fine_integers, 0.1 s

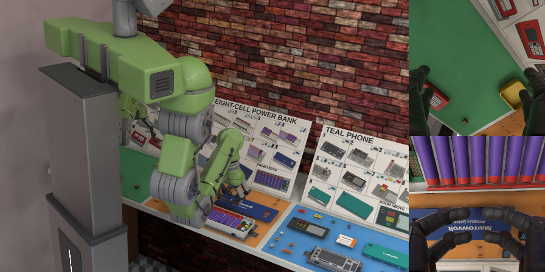R 413 -40 45, 13 3 -99, -33 94 -2, 14, tips 19 -15 130, 18 15 130, -18 15 131, -18 -15 131. L 338 456 111, 0 0 -100, 92 -39 0, 126, tips 18 74 147, 18 -74 147, -18 -74 147, -18 74 147. Base. Camera -628 -1095 1029, 58 68 -45, 77 -64 4
41343,-3958,4538,-5028,29639,90,1388,1853,-1516,13021,1842,1472,13031,-1842,1514,13085,-1842,-1474,13055,33819,45568,11073,26171,17372,-78,12610,1842,7400,14657,1842,-7408,14653,-1842,-7408,14653,-1842,7408,14653,0,0,0

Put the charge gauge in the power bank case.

43385,920,4577,-5003,29586,321,1417,1855,-1514,13022,1842,1428,13112,-1842,1529,13083,-1842,-1549,13095,33810,45571,11069,26161,17366,-82,12610,1842,7400,14657,1842,-7408,14653,-1842,-7408,14653,-1842,7408,14653,3,1,0
